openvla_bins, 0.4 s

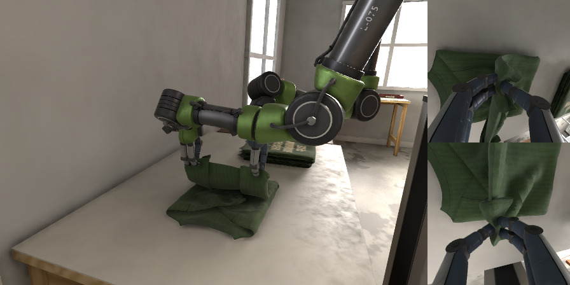R 126 80 802, 4 90 42, 35 -41 84, 1, tips 0 -13 144, 12 5 146, -12 5 146. L -60 57 875, 10 82 56, 34 -55 76, 1, tips 0 10 143, 12 -9 146, -12 -7 146. Base. Camera 431, 2 -96 -27

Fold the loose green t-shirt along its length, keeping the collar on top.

119 155 116 147 130 122 0 128 128 128 128 128 128 128 128 128 119 155 116 145 130 122 0 128 128 128 128 128 128 128 128 128 128 128 128
